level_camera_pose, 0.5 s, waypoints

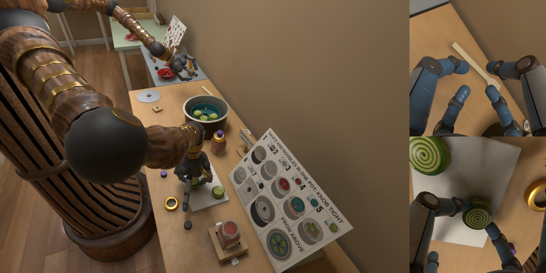R -25 757 518, 0 100 1, -98 0 20, 45, tips 0 -32 178, 131 0 169, 0 32 178, -131 0 169. L -57 635 1271, 68 64 35, 51 -76 40, 46, tips 0 32 179, 33 0 179, 0 -33 178, -33 0 179. Base. Camera 804, 2 69 73, 100 -3 0
R494689380500600501402500520045t500500500i500500500m500500500r500500500 L486659568568564535551424540046t500500500i500500500m500500500r500500500 B500500500

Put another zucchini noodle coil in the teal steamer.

R494668384500600501402500520030t500502499i495500503m500496499r506500503 L486659568568564535551424540045i501500500
